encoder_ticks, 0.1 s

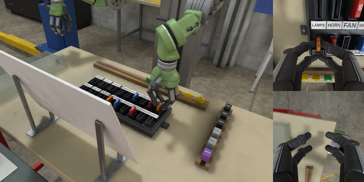R joints 37 -11 67 60 114 155 -113, 415 -450 116, 0 0 -100, -99 -17 0, 32, tips 18 -24 146, 18 24 146, -18 24 146, -18 -24 146. L joints 5 6 66 25 139 120 -137, 573 240 60, -1 1 -100, -2 -100 -1, 9, tips 18 12 145, 18 -13 146, -18 -8 146, -18 8 145. Torso joints 775. Base. Camera 1112 459 530, -69 -42 -59, -54 84 4
2472,1919,2810,2726,3346,3811,760,32,18,-24,146,18,24,146,-18,24,146,-18,-24,146,2103,2114,2794,2333,3628,3411,491,9,18,12,145,18,-13,146,-18,-8,146,-18,8,145,775,0,0,2048

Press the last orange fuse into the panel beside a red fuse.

2472,1920,2809,2727,3346,3810,761,33,18,-24,146,18,25,146,-18,25,146,-18,-25,146,2102,2112,2824,2326,3608,3444,478,13,18,14,145,18,-15,146,-18,-9,146,-18,9,146,775,0,0,2048
